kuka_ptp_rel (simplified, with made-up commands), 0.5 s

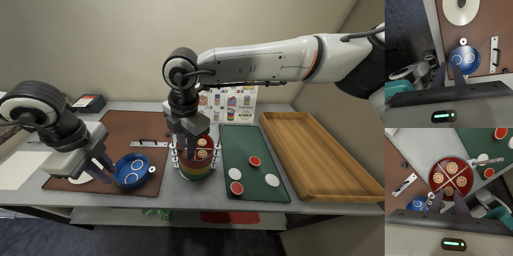R joints 106 10 -98 96 -74 84 -48, 396 18 153, 0 0 -100, -74 -68 0, 33. L joints 116 66 -114 133 -82 83 -29, 327 254 123, 0 0 -100, 100 -6 0, 22. Torso joints 381. Base. Head 0 45. Camera 152 0 503, 71 0 -71, 0 -100 0

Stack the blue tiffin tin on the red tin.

R: PTP_REL {A1 1.97, A2 0.06, A3 1.04, A4 -0.83, A5 2.13, A6 1.47, A7 -0.72}
L: PTP_REL {A1 0.01, A2 -0.04, A3 0.01, A4 -0.06, A5 0.04, A6 0.01, A7 -0.03}
